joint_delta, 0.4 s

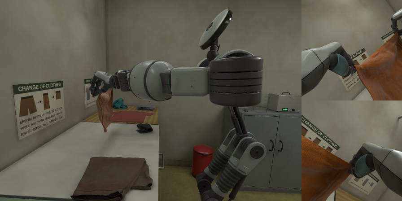R joints 77 43 -52 127 -4 -87 57, 766 -165 1197, 68 -21 -70, 71 -1 70, 0, tips 21 47 153, 30 64 155, 6 64 154. L joints 106 71 -88 119 9 -20 80, 766 210 1188, 63 -36 -69, -61 32 -73, 0, tips 22 -47 154, 31 -64 155, 9 -58 153. Torso joints 489. Base. Camera 429 1073 1291, 5 -99 -16, -100 -5 2

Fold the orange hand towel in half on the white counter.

R527478505428543531478500t505536483i498473487m501490494 L692437275358669725369500t503462483i497528487m498509495 B500500500
